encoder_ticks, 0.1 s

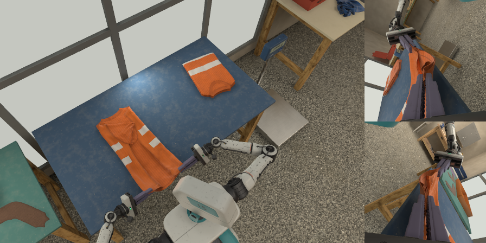R joints 27 77 -42 123 -34 48 -135, 346 -114 119, 3 96 -29, 61 21 76, 6. L joints 49 80 -68 126 -29 39 -141, 346 100 116, 7 -96 -29, -62 18 -77, 4. Torso joints 271. Base. Camera -85 249 1684, 38 -31 -87, -59 -80 3
2355,2929,1569,3442,1657,2590,507,6,2604,2960,1275,3478,1717,2493,449,4,271,0,0,2048

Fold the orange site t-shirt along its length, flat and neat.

2365,2938,1584,3447,1694,2601,544,7,2614,2970,1291,3483,1752,2508,487,0,271,0,0,2048
